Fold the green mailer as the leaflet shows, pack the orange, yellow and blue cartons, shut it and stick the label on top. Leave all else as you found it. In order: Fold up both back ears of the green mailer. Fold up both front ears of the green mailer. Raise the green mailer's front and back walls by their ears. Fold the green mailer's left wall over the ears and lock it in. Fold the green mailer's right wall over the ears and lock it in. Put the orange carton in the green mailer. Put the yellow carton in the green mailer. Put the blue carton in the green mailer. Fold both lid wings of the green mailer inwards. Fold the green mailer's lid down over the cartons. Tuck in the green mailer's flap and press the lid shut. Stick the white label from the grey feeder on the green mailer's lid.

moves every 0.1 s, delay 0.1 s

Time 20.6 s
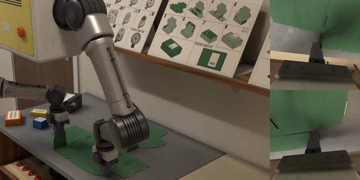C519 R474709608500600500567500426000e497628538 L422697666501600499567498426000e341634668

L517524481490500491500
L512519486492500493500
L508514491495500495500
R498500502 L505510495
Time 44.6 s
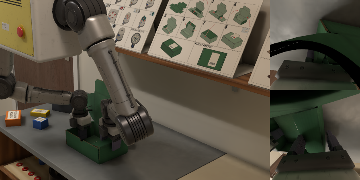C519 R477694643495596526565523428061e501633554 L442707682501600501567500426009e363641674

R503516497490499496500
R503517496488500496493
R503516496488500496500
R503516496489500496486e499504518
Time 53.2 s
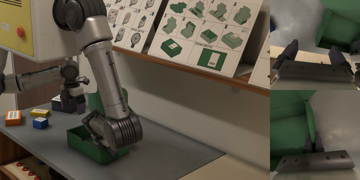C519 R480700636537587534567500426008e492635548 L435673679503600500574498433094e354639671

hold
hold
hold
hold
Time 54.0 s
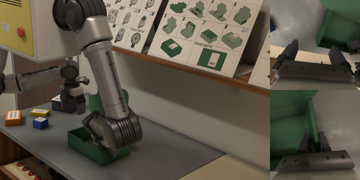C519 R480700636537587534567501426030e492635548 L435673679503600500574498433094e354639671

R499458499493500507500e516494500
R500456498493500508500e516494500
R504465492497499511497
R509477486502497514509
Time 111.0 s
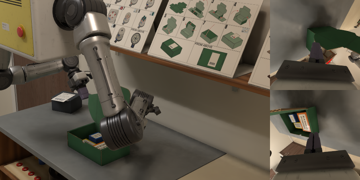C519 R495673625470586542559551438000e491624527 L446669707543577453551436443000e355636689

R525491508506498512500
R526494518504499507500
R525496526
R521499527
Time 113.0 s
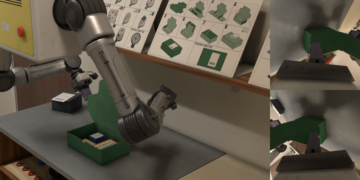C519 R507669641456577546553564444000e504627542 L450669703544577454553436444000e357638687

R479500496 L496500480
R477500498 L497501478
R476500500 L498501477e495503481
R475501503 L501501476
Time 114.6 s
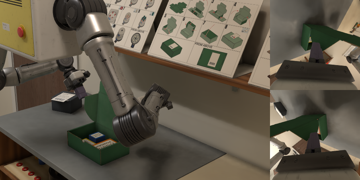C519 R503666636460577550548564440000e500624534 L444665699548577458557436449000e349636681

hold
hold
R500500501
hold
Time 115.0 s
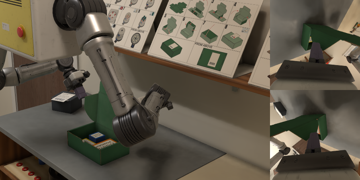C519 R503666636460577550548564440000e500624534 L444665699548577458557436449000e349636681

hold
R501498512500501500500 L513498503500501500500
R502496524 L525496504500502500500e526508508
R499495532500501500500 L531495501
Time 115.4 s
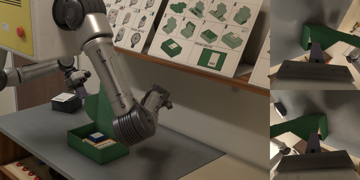C519 R503666638460577550547564439000e501625535 L447665699547577457557436448000e351637682

R493497530 L528497493
R484500520 L518500484
R481500512 L510501481
R482501509 L507501483
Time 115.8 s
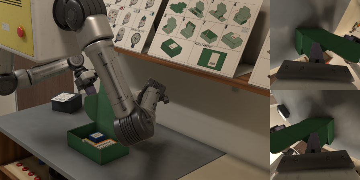C519 R500664649461577550547564439000e500630546 L457664696547577457557436448000e361640683

R486503509 L508503486
R490504505 L504504490
R490505498 L498506490
R481507489 L487507482
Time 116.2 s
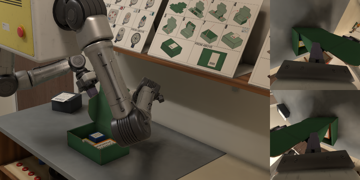C519 R496665651462577551547564439000e498632548 L459664692547577458557436448000e363641680

R472510480 L478510474
R468513477 L475514470
R471515480 L479516473e478495477
R476517484 L483517477e482495478
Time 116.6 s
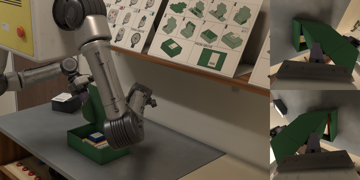C519 R487668643462577551547564439000e493631540 L450667684548577458557436448000e354639674

R478519486 L485519479
R479521486 L486522480
R481522488e482500491 L488523482
R484522491 L491522485
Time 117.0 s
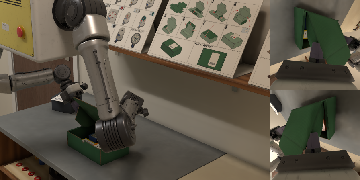C519 R480675637462577551547564439000e487629533 L443674678547577458557437447000e346636667

R486521493 L492521487
R489520495 L495520489
R490520496 L496520490
R492517497 L497517491
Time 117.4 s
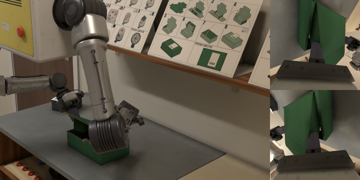C519 R476683633462577551547564439000e482629531 L439682674547577458557437447000e342634663

R494513496 L498512495499501500500
R499504490500500499500 L496502509501505500500
R504495482500500497500 L493492525503509500500
R507490478500501496500 L493486535505510500500
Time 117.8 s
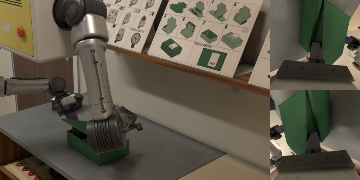C519 R474686630463578551548563439000e481629530 L437685675546578457554437444000e342634664

R507488478500501495500 L497486535505511500500e502498533
R504488477500501494500 L502491526506513500500
R502487478500501492500 L507496518507515500500
R497488483500502491500 L511499512508516501500
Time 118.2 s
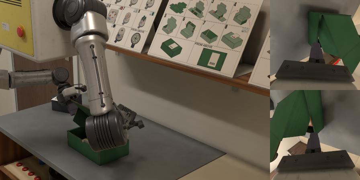C519 R477681621470580551552559438000e481622520 L436680688538581456543442431000e342633678

R490488487500502490500 L514500511508517501500
R486488491500502489500 L515500511509517500500
R485488492499502488500 L516501510509517500500
R484488492499503488500 L517501509508517500500
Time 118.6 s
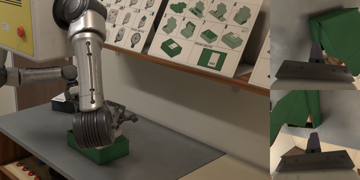C519 R473676615484584552558551437000e473617513 L442680693527587458525452416000e350635689

R483488493500503488500 L518501509508516500500
R483489495500502488500 L517501509508516500500
R483489496500502488500 L516501507508517500500
R484489498500502488500 L516501505508517500500
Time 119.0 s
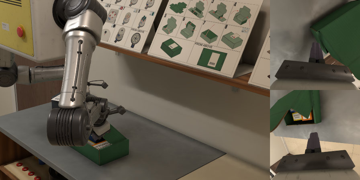C519 R466671613500586552564540434000e457614510 L449681696518591463504462408000e360635697

R484489500500503488500 L516502503508516500500
R483490504500503488500 L517503500508516500500
R482490509500502488500 L519503498509516500500
R483491515499502488500 L521504494509517500500
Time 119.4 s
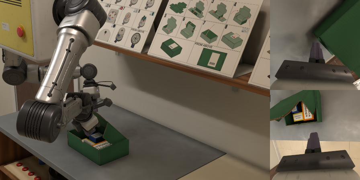C519 R459666613517584551567528432000e438610511 L456682697510595471481473406000e369635703

R483492519499502489500 L523506489508517500500
R483493524500503489500 L523507483508517500500
R482493526500502489500 L523508479508516500500
R482493529500502489500 L522508477508516500500
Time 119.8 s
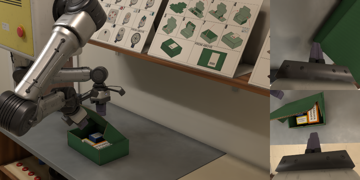C519 R452663622532580550569517429000e419609520 L466685692504598481458484411000e381636704

R484493529500502489500e464495532 L522508477508516500500
R485494527500502489500e476499527 L522507477508517500500
R487495524500502490500e488505521 L522507477508517500500
R489495521500502492500e497509516 L522507477508516500500
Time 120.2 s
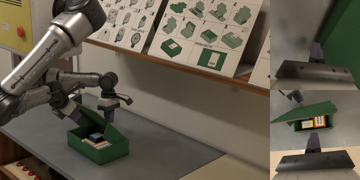C519 R445660633546575549569505428000e404607533 L475688682500600492438494422000e393637701

R490495518500501494500e502511512 L519506480507514499500
R494497511500500496500e503507507 L512504488504508499500
R497500504e501503503
Re501501500
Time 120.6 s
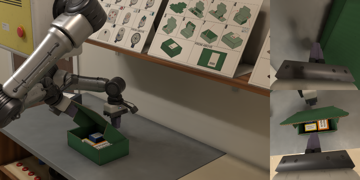C519 R442659639552571548568500427000e403611538 L481690676500600500426500432000e403636698

L499500500500500500500
hold
L500500500
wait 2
L497510495500501500500
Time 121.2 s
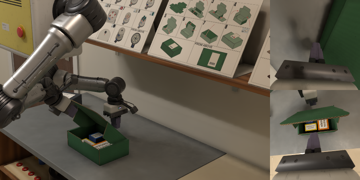C519 R442659639552571548568500427000e404611538 L481690676500600500426500432000e403637698

L495519491500503500500
L494523491
R501500501 L496520495
R504503505500502500500 L498517499
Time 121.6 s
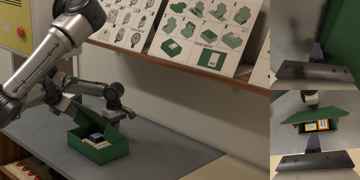C519 R442659639552571548568500427000e404611538 L480696673500600500424500434000e402637696

R506506508500503500500 L498514499
R504505506 L498509499
R502503502
R503503502 L499503500
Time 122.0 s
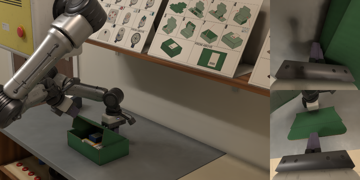C519 R444661642553571547566500425000e403613541 L479701672500600500425500434000e402638694

R506505505
R504510504
R502515502
R501521501
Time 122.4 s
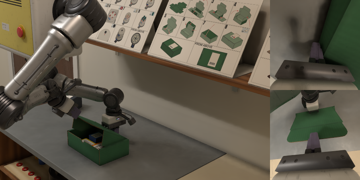C519 R445663642553571546566500425000e404614543 L479702673500600500425500434000e402638694

R502524501
R504528503
R507530506
R511528510
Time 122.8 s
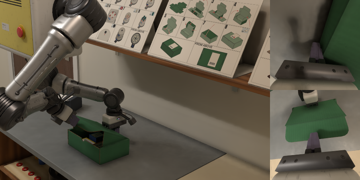C519 R443671641552572546566500425000e405615543 L480702673500600500425500434000e403638694

R513524511
R512517510
R510512508
R509508507
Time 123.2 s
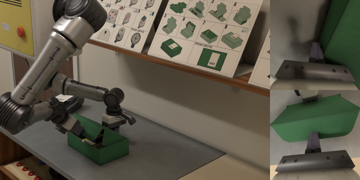C519 R447681644553571546566500425000e409621547 L480701673499600499424499434000e403638694

R509507508
R506509506 L498505499
R503512502e507506504 L499507500
R500515500e507506503 L499509500
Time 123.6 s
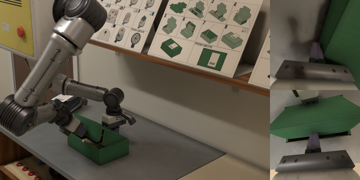C519 R449684647553571547566500425000e411623550 L479701673500600500424499434000e403638694

R500516499 L499510500
R500515500 L499509500
R500513500 L499509500
R500509500
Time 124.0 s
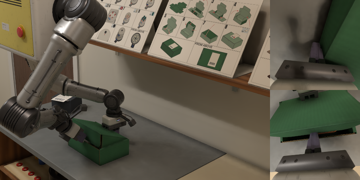C519 R449691646553571547566500425000e413625551 L480703673499600499424499435000e403638694

hold
hold
hold
R493481493499500501500 L499506501
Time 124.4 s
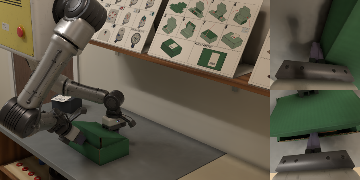C519 R448693646553571547566500425000e413625551 L479704673499600499424499435000e403638693

R486463487497501503500 L499508501
R491461492493501508500 L499509500
R505472504489500512500e496500507 L499508501
R517488515488500514500e517521520 L500507501
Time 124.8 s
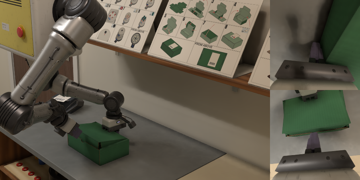C519 R445682643549576543565500424000e408620547 L479706672499600499424499435000e403638693

R521503518487500515500e528530529 L500507501
R517517516487500515500e534531530
R511526511487500515500e531524528 L500503501
R506528504487500515500 L501500502
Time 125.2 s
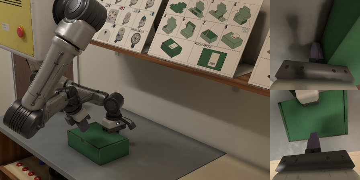C519 R452682649532591528566500425000e417630558 L479707673500600500424499435000e404638693

R503523502488500514500 L501497503
R500513501493500509500
R500505500 L501498501
hold
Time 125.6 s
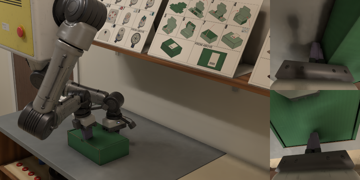C519 R454691651515598513566500425000e423635567 L480706673500600500424500434000e403638693

hold
hold
R502488499 L501484501
R504476499499499500500e505502497 L502467503
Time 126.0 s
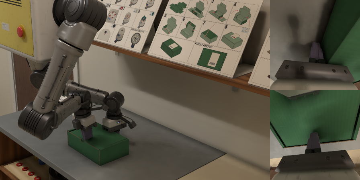C519 R454691650514598513566500425000e423635567 L480706673500600500425500434000e404638693

R506477499499493500500e514506495 L499456508
R510486498498486500500 L492455513502499499500
R512492495497482500500 L478464520503498498500
R513494495497480500500 L465477526505497497500
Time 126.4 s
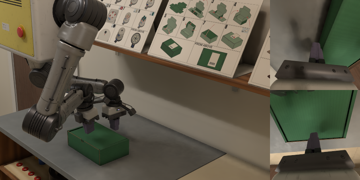C519 R456683650513598513573499431000e428637565 L479690676501600501425502434000e400637699

R513495495497480500500 L457485530505497497500
R514495495497480500500 L456486530505497496500
R515495494497480501500 L457488531506497496500
R516495494497480501500 L457490531506497496530
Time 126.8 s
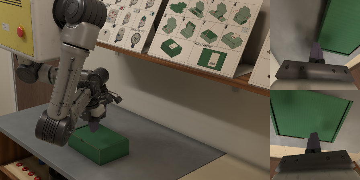C519 R462681647510599512589497455000e438640563 L463681687506599508428510431000e383634708

R516495494497481500500 L458492532507496495500
R515495494498481500500 L458494533509495494500
R514495494498480500500 L459496533512494492500
R515495494497480500500 L460498533513494490500
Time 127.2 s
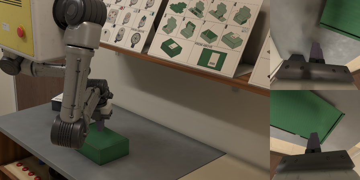C519 R468678645506599510598496482000e450642560 L446678701513597519433523429000e362626716

R515495494497480500500 L460501533514493490500
R515495494497481500500 L460502534514493490500
R515495494497481500500 L461502534514493490500
R516495494497480500500 L461502534514493489500
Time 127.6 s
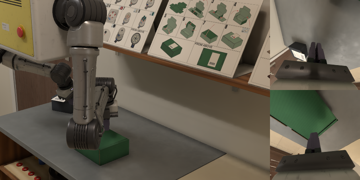C519 R474676642503600508599496511000e463642559 L429677714523589539445545430008e343616718

R516494494497480501500 L461502534514493489500
R515495494497480501500 L461502533514493490500
R515495494497481500500 L460501533514493490500
R516495494497481500500 L462501532514493490500
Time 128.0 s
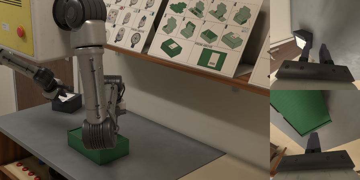C519 R481674640501600504592498539000e475641558 L413678728531575558460566436030e329605718

R516494494497480500500 L467501527512494492500
R515495494498481500500 L475501520509495494500
R510497496499488500500 L487500511505497496500
R503499499 L495500504
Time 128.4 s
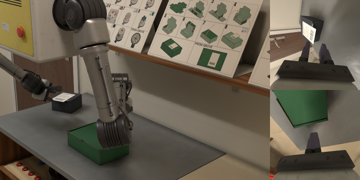C519 R487672637500600501578499563000e486639556 L399679740533560572474580446030e322598717

hold
hold
hold
L502507505507500497500
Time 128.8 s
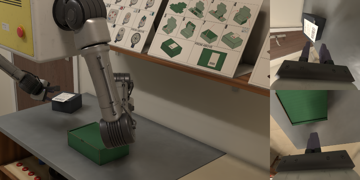C519 R488671637500600500575500566000e488638556 L398679741533558574476581447030e321598717

L504514510513500494500
L506519511516500493500
L506518511516499493500
L506516512516499493500
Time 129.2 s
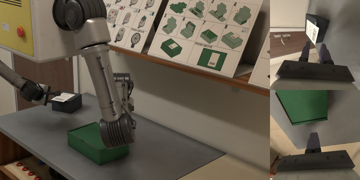C519 R488671637500600500575500566000e488638556 L399683744537545582481589459030e324606711

L506514513516500493500
L508511517513500494500
L510508520509500495500
L510503522505500497500
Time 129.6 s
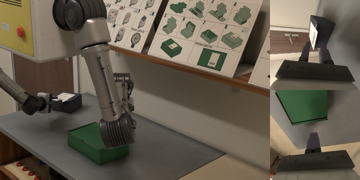C519 R488671637500600500575500566000e488638556 L402689750540522589491598480030e331617705

R500500500 L508501520
L504500513
hold
hold
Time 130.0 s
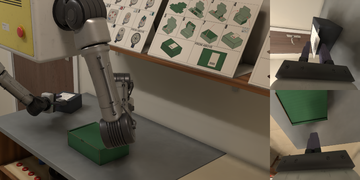C519 R488671637500600500575500566000e488638556 L405690758540517590493599484030e335620706

L500500499500500500470
hold
hold
hold
hold
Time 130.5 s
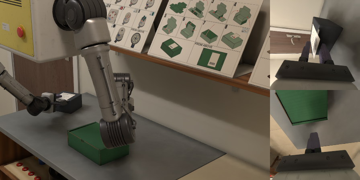C519 R488671637500600500575500566000e488638556 L405690758540517590493599484030e335620706

hold
hold
hold
hold
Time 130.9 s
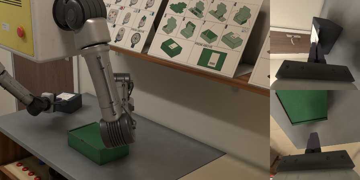C519 R488671637500600500575500566000e488638556 L405690758540517590493599485001e335620706

hold
L498494495499500501500
L496485490
L493475484
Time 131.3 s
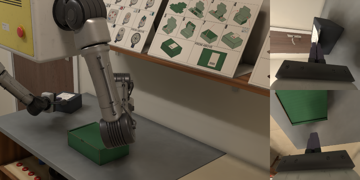C519 R488672637500600500575500566000e488638556 L406689758540516590493599485000e335619706

L493469482499500500500e480478507
L499466475498501500500
L507468465498503501500
L517480455499505501500
